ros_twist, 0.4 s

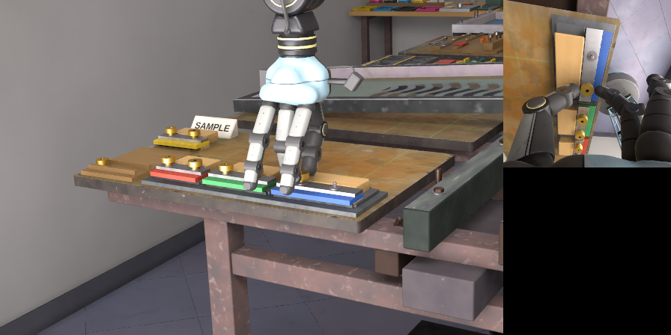R 650 -66 58, -1 -2 -100, -68 -73 2, 26, tips 0 -26 176, 30 108 169, 0 24 178, -30 109 169. Base. Camera 295 -1281 431, 21 94 -28, 97 -24 -6

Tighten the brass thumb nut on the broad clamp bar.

twist: {linear: {x: -0.002, y: -0.001, z: 0.000}, angular: {x: -0.01, y: 0.00, z: 1.86}}
gripper: {position: 0.027}
thumb: {thumb_x: 0.000, thumb_y: 0.000, thumb_z: 0.000}
index: {index_x: 0.000, index_y: 0.025, index_z: -0.018}
middle: {middle_x: 0.000, middle_y: 0.000, middle_z: 0.000}
ring: {ring_x: 0.000, ring_y: 0.022, ring_z: -0.018}
cmd_vel: {linear: {x: 0.000, y: 0.000}, angular: {z: 0.000}}
